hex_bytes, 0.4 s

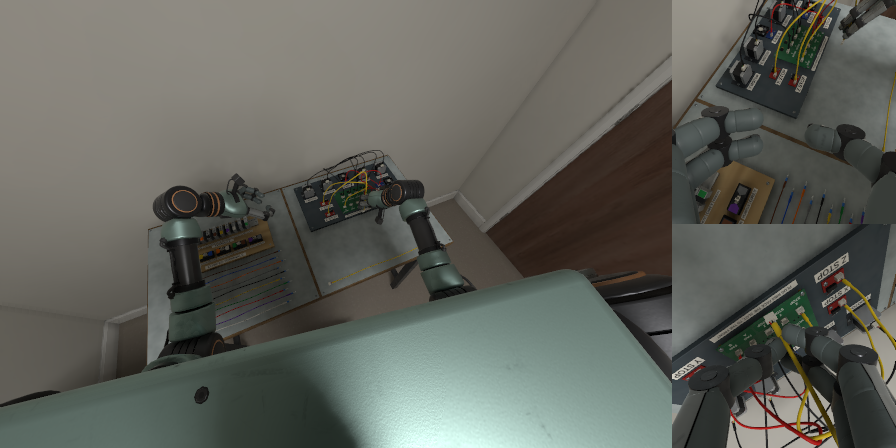R 107 687 484, -37 83 41, -92 -40 -2, 0, tips 0 -6 145, 12 7 147, -12 4 146. L -208 544 391, 54 67 50, 68 0 -73, 29, tips 0 24 129, 12 -22 130, -12 -23 131. Base. Camera 811, 0 86 50, 100 0 0

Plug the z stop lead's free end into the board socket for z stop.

8138197EC800800800FFF8008008008008008008008008007F08087DE800800800C4980080080080080080080080080089E6EB800
